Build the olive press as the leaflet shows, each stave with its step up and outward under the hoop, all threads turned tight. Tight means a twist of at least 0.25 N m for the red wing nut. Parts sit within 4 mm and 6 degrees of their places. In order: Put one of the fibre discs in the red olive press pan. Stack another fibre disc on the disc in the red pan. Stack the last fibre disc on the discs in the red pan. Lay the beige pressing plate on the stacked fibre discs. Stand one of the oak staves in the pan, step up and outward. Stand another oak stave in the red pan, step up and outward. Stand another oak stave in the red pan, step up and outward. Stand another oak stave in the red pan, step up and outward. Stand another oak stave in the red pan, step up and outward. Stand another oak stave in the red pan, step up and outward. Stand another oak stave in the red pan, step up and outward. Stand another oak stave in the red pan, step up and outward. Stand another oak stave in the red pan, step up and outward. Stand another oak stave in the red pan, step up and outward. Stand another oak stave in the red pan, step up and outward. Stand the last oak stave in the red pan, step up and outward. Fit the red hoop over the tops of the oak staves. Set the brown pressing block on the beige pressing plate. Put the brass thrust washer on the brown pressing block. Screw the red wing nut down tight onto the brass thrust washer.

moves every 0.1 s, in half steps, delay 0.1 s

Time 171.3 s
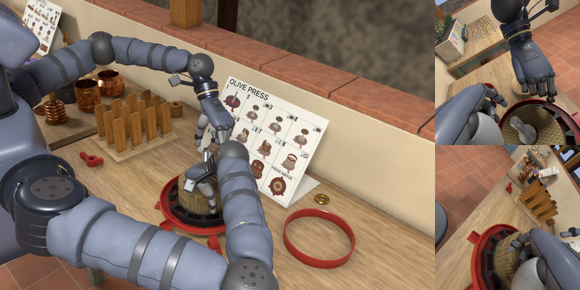C533 R503665432507600506437500578048t515503625i515590626m507544575r490540566l479539559e518620335 L504645461486598488434500575049t515497625i515410626m506457574r490460566l478460559e426600523

R607544437482534527500 L474542375518534477500
R605546446484530525500 L491560379516534477500
R601546456486528524500 L506574384512532476500
R595542460489528520500 L517582391509530478500e567526431
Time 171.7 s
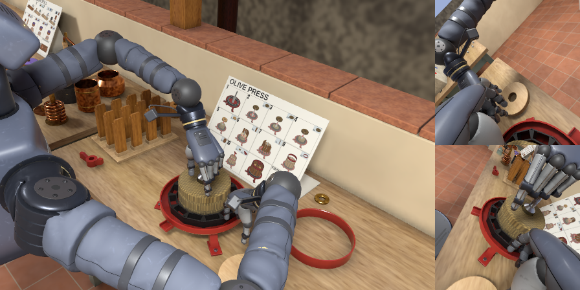C533 R525674419488599495457499590048t515503625i515590626m507544575r490540566l479539559e515621328 L500655436502600502454499589049t515497625i515410626m506457574r490460566l479461560e433597516

R588540465492526519500 L524584395507530479500e567536423
R583540468494524517500 L529586400506528481500e561554422
R577542471494522515500 L532590407504526484500
R567542475495520511500 L532592417501522486500e534626432
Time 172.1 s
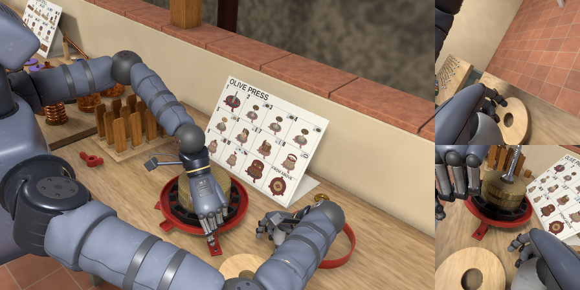C533 R543683411472596493475500597048t515503625i515590626m507544575r490540566l479539559e516625332 L505673413517598506474499597049t515497625i515410626m506457574r490460566l479461560e447605500

R547538482498514508500e507512524 L524584440500516490500e514638448
R529532490499508504500 L516572465499510494500e499614461
R513526497 L508550485501504496500e493572476
R502522499498502500500 L501534496e492544490
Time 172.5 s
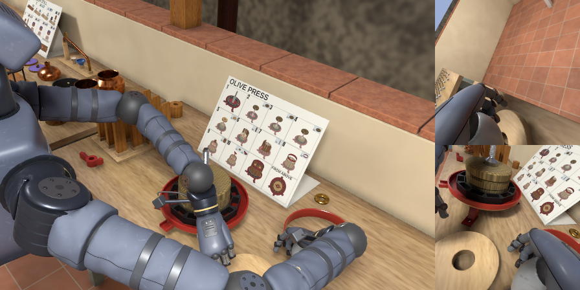C533 R552691408466594495484500599048t515503625i515590626m507544575r490540566l479539559e518628337 L510690402523597504485500599049t515497625i515410626m506457574r490460566l479461560e452629488

R500512500 L500516500
hold
R500500500
hold
R500502500t500503500i500497500 L500502502t500497500i500503500
R498512501t500504500i500496500 L500512500t500496500i500504500e493522496
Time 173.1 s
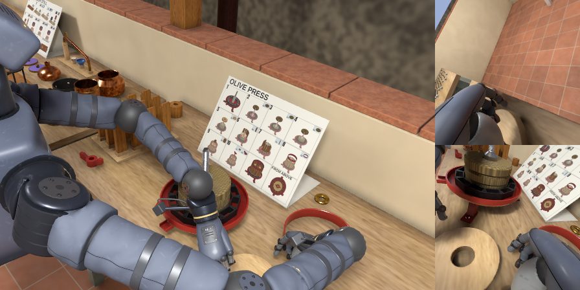C533 R552693408466594494485500599048t515503625i515590626m507544575r490540566l479539559e518629338 L510693401524597504484500599049t515497625i515410626m506457574r490460566l479461560e451635486

R496526501i500496500 L502526500i500504500e487542493
R496540499t500501500i500499500 L503542503t500501500i500501500e484552488
R494548499t500506500i500494500m500500498r500500499l500500499 L508548502t500496500i500505500m500500499r500500499l500500499e483552484
R484534498t500501500i500499500m499500500r500500501l500500501 L516534502t500498500i500501500m499500500r501500500l501500500e492532480
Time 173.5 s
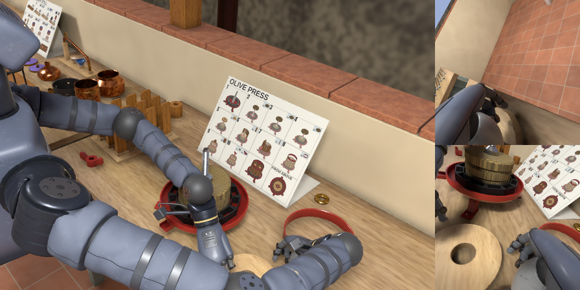C533 R552698408466594494484500599043t515507625i515586626m507544575r490540566l479539559e517632339 L511698402524597504484500599043t515494625i515414625m506457574r490460566l479461560e449642485

R474514496t500505500i500495500m500500499r500500499l500500499 L524514503t500497500i500503500m500500499r500499500
R472500496t500499500i500502500m500500501r500500501l501500501 L525502506i500498500m500500501r500500501l500500501
R472498496t501499500 L523498505t499500500
R478500497t504499500 L519498506i498501500
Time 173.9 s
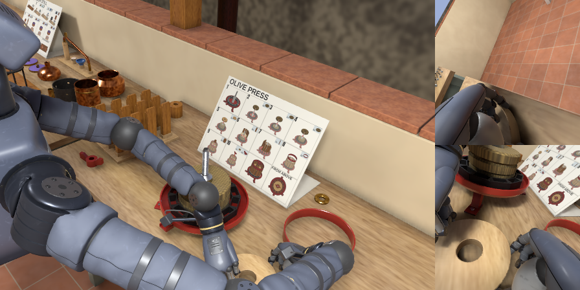C533 R548702407467594495485500599041t512509624i513586625m506544574r490540565l478539559e516633337 L514703402523597504485500599042t517493625i517415626m506457574r490460566l479461560e448646481

R486500497t505503500i503494500 L515498508t496495500i498509500m500500499r500500499l500500499
R488492497t506509500i504488501m500500497r500500497l500500498 L513488507t495491500i498514500m500500497r500500497l501500497
R488480499t506510500i504487501 L510476509
R487458503m500500497r500500497l501500497 L507452512m500500497r500500497l501499497
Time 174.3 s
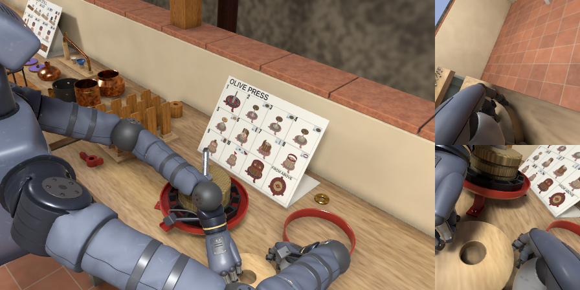C533 R547702407467594495486500599046t509507624i512591624m506544574r490540566l479539560e516632335 L516702402523597504485500599045t521493625i517411626m506457574r490460566l478461560e449646480

R486436509m500500497r500500497l501501497 L505432522m500500497r500500497l501500497e507456530
R478418526500498502500m500500497r500500497 L498414536e506442546
R470406540 L492402552m500500497r500500497l500500498e497442559
R467400552m500500497r500500497l500500498 L488396561e489444563
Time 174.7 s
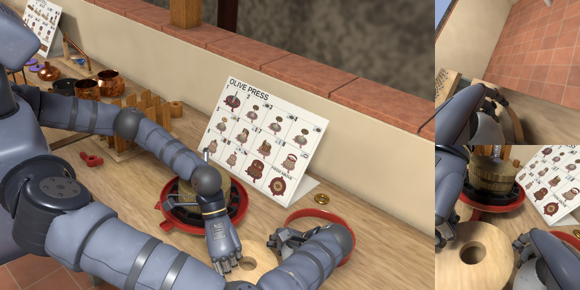C533 R546689410467594495486500599045t509508624i512591625m506544569r490540562l479540556e516627333 L515690405523597504485500599044t522493625i518412626m506456570r490460562l479461555e450638486

R467398556 L487394565m500500497r500500497l500500498e488434563
R467400556m500500497r500501497l500500498 L487394567500500498500e481432563
R465400555 L485394564m500500497r500499498l500499498
R464400557m500500497r500501498l500501498e514464530 L485394564
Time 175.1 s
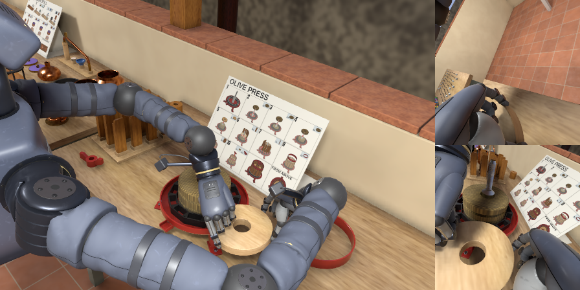C533 R541668422467594495486500599045t509508624i512592625m506544566r490540559l479540554e518621336 L510668416523597503486500599044t522493625i518412626m506456566r490460559l479461553e447626499

R464400559e515464540 L482396568
R458404564e514464544 L479400573m500499498r499499499l500499499
R453412571500498502500m500501499r499501499l500501499e515464553 L473408580
R446428582 L465424588
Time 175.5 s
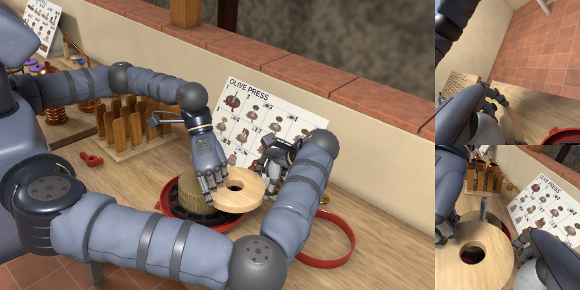C533 R536647434467594496486500599044t509508624i512592625m506544564r490541557l478541552e521613344 L505647429523597503486500599044t522493625i518412626m506456564r490459557l478459552e441615509

R442440589 L461438596500496498500m500499499r500499499l500499499
R438462592e509478576 L457460599
R438478590e505482575 L457478597
R446496576500496502500e502490564 L465494582
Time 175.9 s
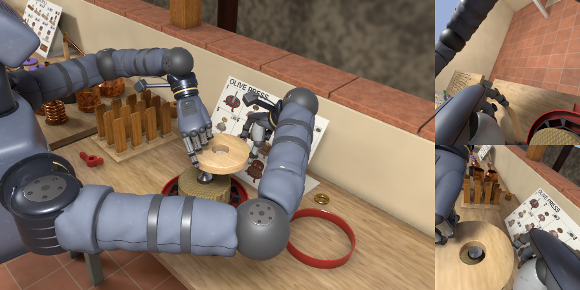C533 R526635453467594495486500599045t509508624i512592625m506545563r490542556l478542551e524608358 L495635447524597503486500599045t522493625i518412626m506455562r490458556l478458551e429611522

R456508556 L475504562
R470514530 L489510537
R481516510 L500514516
R485510501 L506508508
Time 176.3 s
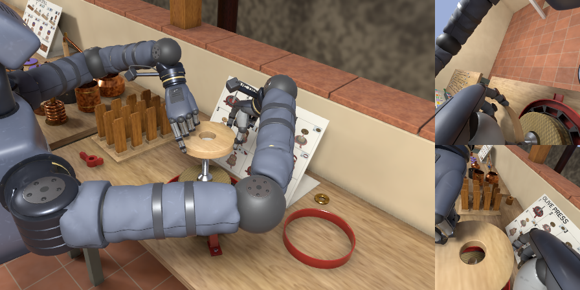C533 R519635465467594495486500599045t509508624i512592625m506545563r490542556l478542551e524607368 L488635460523597503486500599045t522493625i518412626m506455562r490458556l478458551e418614529

hold
hold
hold
R486510497 L505508503
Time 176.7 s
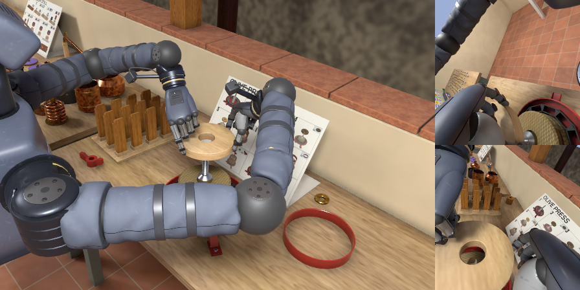C533 R519637466467594495486500599045t509508624i512592625m506545563r490542556l478542551e524607368 L488637460523597503486500599045t522493625i518412626m506455562r490458556l478458551e418615529

R486524497 L505522503
R486544497 L505544503
R486564497 L505562503e489526504
R486582499 L507578504
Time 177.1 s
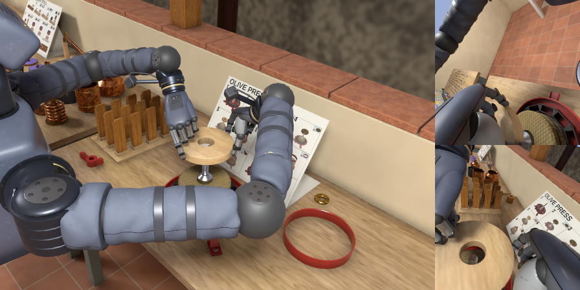C533 R518642465467594495486500599045t509508624i512592625m506545563r490542556l478542551e524610368 L487642460523597504486500599045t522493625i518412626m506455562r490458556l478458551e417618529

R488588497e499536496 L507586506
R488582497 L507578506
R488568497 L507564506
R488550497 L507544504
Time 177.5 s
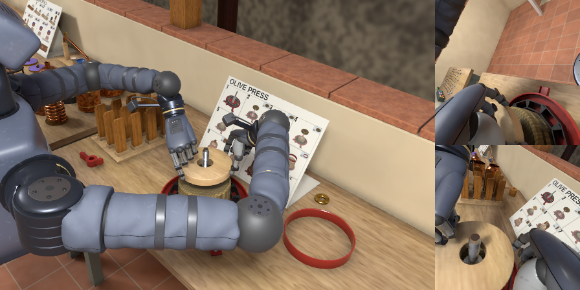C533 R518657465467594495486500599045t509508624i512592625m506545563r490542556l478542551e524617367 L487658460523597503486500599045t522493625i518412626m506455562r490458556l478458551e414626529

R488532497 L507528504
R488516497 L507514506
L507504506
hold
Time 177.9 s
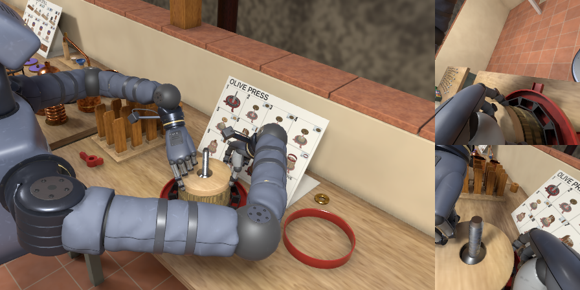C533 R518666465467594495486500599045t509508624i512592625m506545563r490542556l478542551e523621367 L487667460523597503486500599045t522493625i518412626m506455562r490458556l478458551e413630529

R488502499
R490502500r500501499 L507500506t495492500i499512500r500499500
R500500500t506505501i503490501m500500502r500500501l500499501 L495498503t495494500i499509500m500501503r500500501l500501501
R512500501t506499501i503495501m500499507r500499504l500499503 L484498500t494500500i498503500m500501506r500501506l501502505
R522498503t505495501i503500501m500499507r500499506l501497506 L474498498t495504500i498496500m500502508l501503506
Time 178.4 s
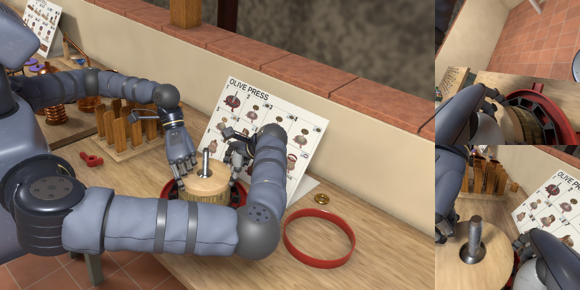C533 R519667465467594495486500599044t510509624i512590625m506545563r490542556l478541551e523621367 L487667460524597504486500599043t521492625i518414626m506455563r490458556l478458551e412630529

R528494504t503494500i502503500m500500506r500499505l501498507 L470494497t496506499i498493499m500500506r500501504l501502507
R520484503m500500506l501499505 L480484497m500500506r500500502
R508472500t500498500r500500502 L492474500t499502500m500500504r500500502l500500502
R504462493r500500502e503476495 L491472510500498502500r500500502l500500501
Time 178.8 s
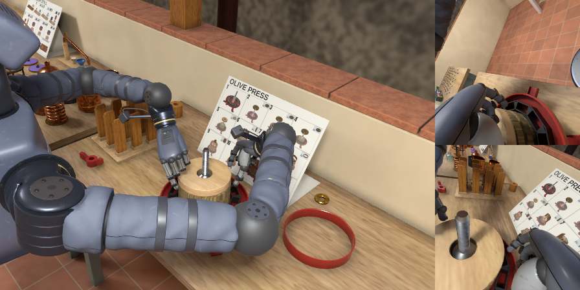C533 R523665466466594495485500599048t515504624i515590625m506544572r490541562l479539558e523621370 L482665460524597504485500599048t515496624i515410625m506456571r490459562l479461558e409629531

R508458481500500498500r500500502l500500501 L483476529500494502500r500500502e474480515
R519452461501498494500r500500502 L469482563499488504500r500500502e441480525
R527450445502496490500 L454486592499484506500
R532450433503496488500r500499501 L443490612498480508500r500501501
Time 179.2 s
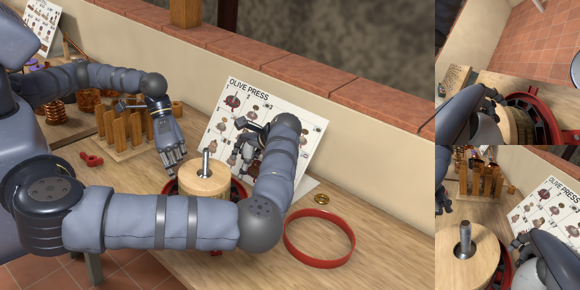C533 R526657462468595495484500599049t515503625i515590625m506544575r490541565l478539560e524616366 L478660467522597505480500598049t515497625i515409625m506457574r490459565l478461559e403625534

R533452428501496486500 L439494621498478510500
R536454426501496486500 L441496624497478512500
R536456426502494484500 L442498624495478513500
R536456426504494482500e489476442 L444498627495476513500e414478501
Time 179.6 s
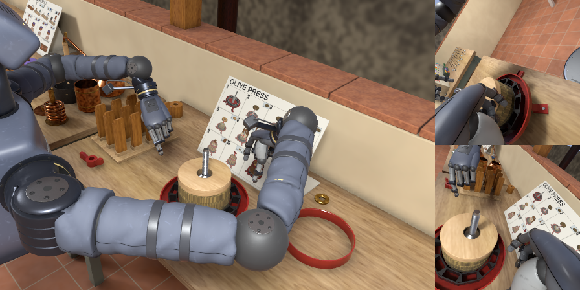C533 R533646447478597496481500598049t515503625i515590625m506544575r490540566l478539560e523612353 L466658492516599506465500594049t515497625i515409625m506457574r490460566l478461559e380623539

R533454428504496482500 L445498629495476511500
R533452428504496484500 L446496627495478511500
R535454428501496486500 L444498625495478511500
R535456430501496488500 L445500623496478509500
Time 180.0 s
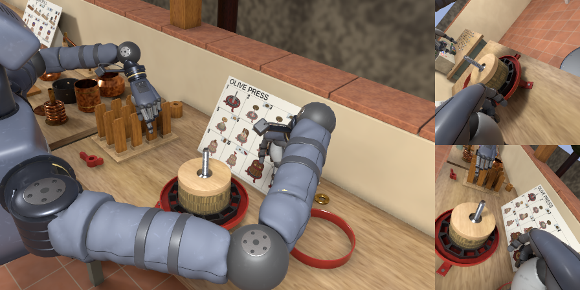C533 R541637431490600498478499598049t515503625i515590625m506544575r490540566l478539560e520608341 L453658519506600503450501587049t515497625i515409625m506457574r490460566l478461559e363620538

R534458434503496488500 L448502617496478507500
R527466445502496492500 L458506595499482506500
R520476459501496494500 L468508568499488504500e488492497
R511488478 L483514537500494502500
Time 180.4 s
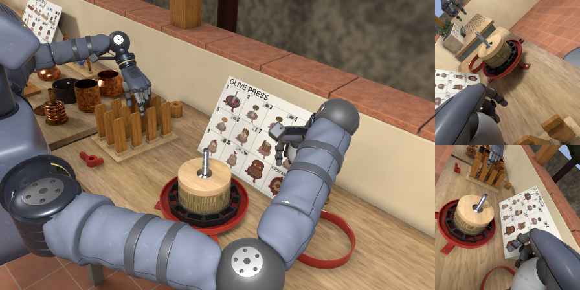C533 R548628417499600500475500597049t515503625i515590625m506544575r490540566l478539560e518606333 L442658543501600500437500578049t515497625i515409625m506457574r490460566l478461559e357619537

L494518515
L499516504
hold
hold
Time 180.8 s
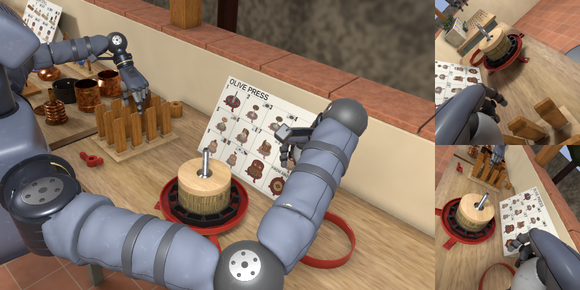C533 R550627415500600500474500597049t515503625i515590625m506544575r490540566l478539560e517606332 L440662549500600500435500576049t515497625i515409625m506457574r490460566l478461559e356618537

L500498498
hold
hold
L502510499t500493500i500511501
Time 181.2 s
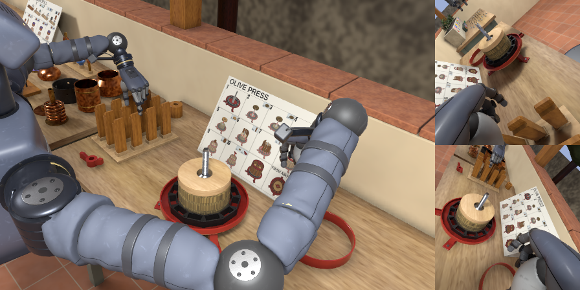C533 R550627415500600500474500597049t515503625i515590625m506544575r490540566l478539560e517606332 L440662548500600500435500576049t515497625i515409625m506457574r490460566l478461559e356618537

L505522495t500490500i500514501
L505536495t500490500i500513500
L503542497t500491500i500511500
L500538498t500491500i500513500
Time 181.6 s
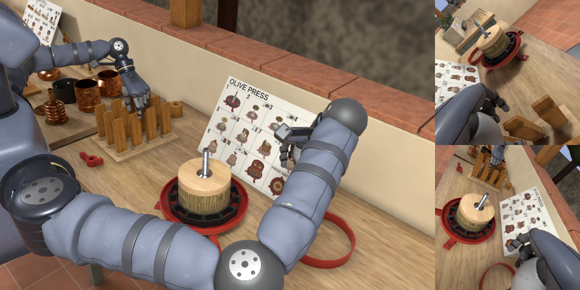C533 R550627415500600500474500597049t515503625i515590625m506544575r490540566l478539560e517606332 L441667548500600500435500576032t515487625i515423626m506457574r490460566l478461559e356620537

L500530498t500491500i500512500
L500516500t500490500i500514500
Lt500489500i500507500
Lt500488500i500506500
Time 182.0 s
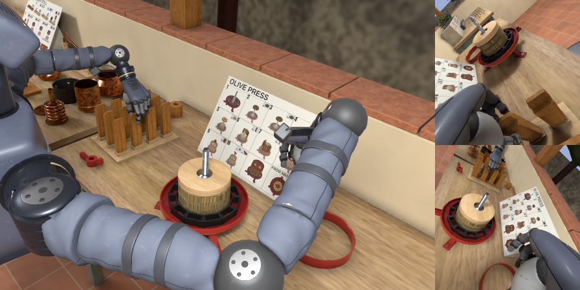C533 R550626415500600500474500597049t515503625i515590625m506544575r490540566l478539560e517606332 L441672548500600500435500576014t515476625i515438626m506457573r490460566l478461559e357621536

Lt500498499i501504499
Lt501495498i502509498m500500499r500499499l501500499
L500500500t501492497i502514496m500500497r500500497l501500497
L500486500t501488496i502514495m500500497
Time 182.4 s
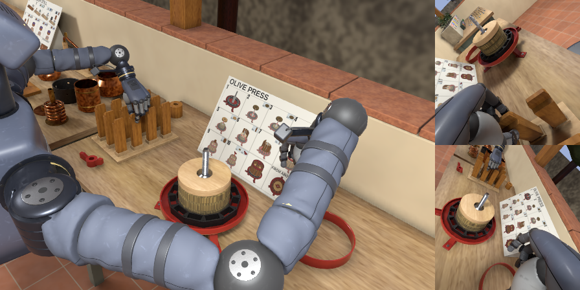C533 R550627415500600500474500597049t515503625i515590625m506544575r490540566l478539560e517606332 L441672548500600500435500576007t515472624i516442626m506457573r490460565l479461559e356621536

L500472498t501486496i502514495m500500497r500500497
R500498498 L506464493m500500497r500500497l501499497
L517464481500504500500m500500497
L539468458500510500500m500500497r500500497
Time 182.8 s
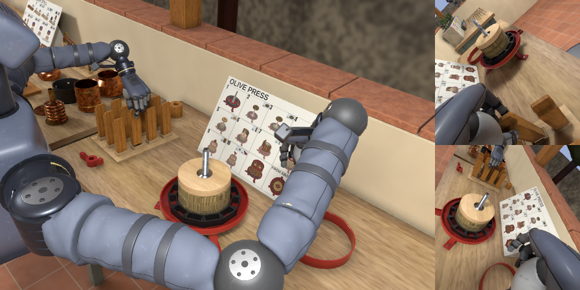C533 R550626415500600500474500597049t515503625i515590625m506544575r490540566l478539560e517606332 L442667547500600500435500576006t515472624i516444625m506456569r490460561l479461555e356620536

L559472433500514500500m500500497r500500497l500500498e547498511
L580474414500518500500
L590474402500520500500m500500497r500499498l500500498
L594476396498522500500
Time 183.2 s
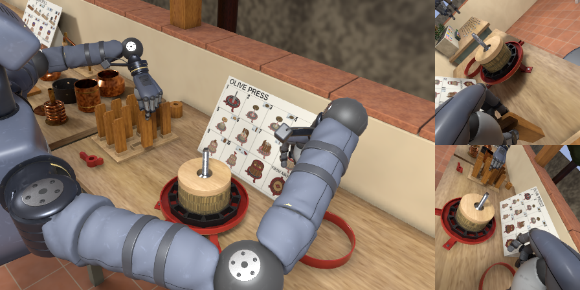C533 R550626415500600500474500597049t515503625i515590625m506544575r490540566l478539560e517606332 L455661532500600500444500583006t515472624i516444626m506456566r491460558l479460553e366620538

L593476398499522498500e603502499
L593474400499522498500t502486497m500499498r499499499l500499499e609494492
L593472400500522500500
L593474398500522500500
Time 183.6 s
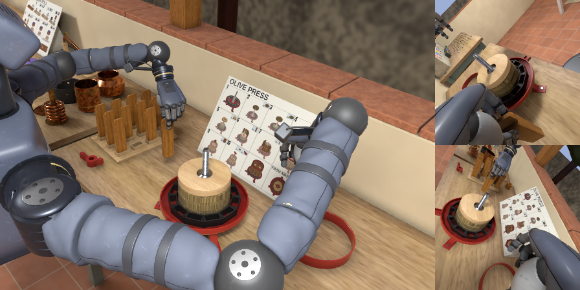C533 R550626415500600500474500597049t515503625i515590625m506544575r490540566l478539560e517606332 L475655510500600499459501591007t515471624i516444626m506456563r490459557l479460551e388621538

L593476400499520498500r500499499l500499500
L580482410499518498500e604486460
L562488426500514500500
L538500451500510500500
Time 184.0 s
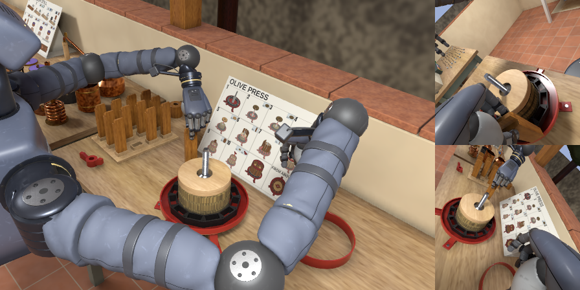C533 R550627415500600500474500597049t515503625i515590625m506544575r490540566l478539560e517606332 L494651490500600499473501596007t515471624i516444626m506455563r490458556l478459551e413619531

L519510472
L507510489
L500504498499500498500
hold
